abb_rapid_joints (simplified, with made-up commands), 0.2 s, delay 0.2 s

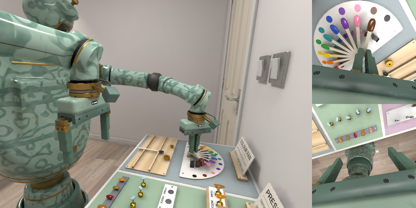R joints 123 40 -103 126 136 -98 113, 386 -141 180, 0 0 -100, 0 -100 0, 110. L joints 93 24 -90 68 118 -103 23, 605 167 54, -1 0 -100, -80 -60 1, 7. Torso joints 273. Base. Camera 653 -420 366, -32 92 -23, 94 34 2
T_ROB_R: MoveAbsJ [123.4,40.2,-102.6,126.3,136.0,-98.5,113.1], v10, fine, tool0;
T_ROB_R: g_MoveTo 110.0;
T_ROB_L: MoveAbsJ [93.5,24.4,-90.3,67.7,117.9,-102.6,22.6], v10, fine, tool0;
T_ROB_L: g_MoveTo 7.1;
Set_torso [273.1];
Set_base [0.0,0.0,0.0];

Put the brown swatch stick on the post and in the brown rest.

T_ROB_L: MoveAbsJ [92.9,23.9,-89.8,66.9,116.9,-102.4,19.3], v20, fine, tool0;
T_ROB_L: g_MoveTo 6.2;
Set_base [-0.1,0.1,0.0];
